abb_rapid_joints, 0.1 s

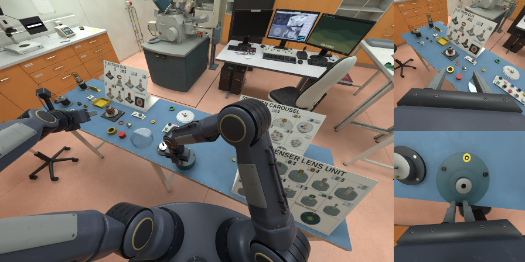R joints -45 58 3 92 -23 46 -109, 364 134 70, 0 0 -100, -11 -99 0, 17. L joints -8 -13 -44 111 -2 15 151, 413 525 331, 77 28 -58, 35 -94 0, 66. Torso joints 570. Base. Camera 48 11 729, 63 7 -77, 11 -99 0
T_ROB_R: MoveAbsJ [-44.7,58.2,3.0,92.4,-22.7,46.4,-108.9], vmax, fine, tool0;
T_ROB_R: g_MoveTo 17.2;
T_ROB_L: MoveAbsJ [-8.2,-13.0,-44.1,111.2,-1.6,14.7,150.7], vmax, fine, tool0;
T_ROB_L: g_MoveTo 65.8;
Set_torso [570.2];
Set_base [0.0,0.0,0.0];

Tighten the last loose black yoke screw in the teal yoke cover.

T_ROB_R: MoveAbsJ [-44.7,58.1,2.9,92.6,-22.8,46.1,-108.8], vmax, fine, tool0;
T_ROB_R: g_MoveTo 0.2;
T_ROB_L: MoveAbsJ [-8.2,-13.0,-44.0,111.2,-1.6,14.7,150.7], vmax, fine, tool0;
